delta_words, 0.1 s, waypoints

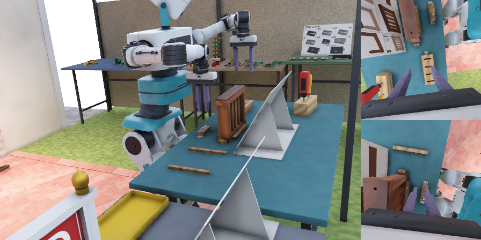R 71 435 1478, 0 100 0, -89 0 45, 24. L 304 319 1749, 0 100 -2, -89 1 45, 66. Base. Camera 577, -2 31 95, 100 8 0

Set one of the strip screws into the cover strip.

R right 8 down 10 away 19 tipaway 0 L right 11 down 2 away 28 ccw 1 B500500500
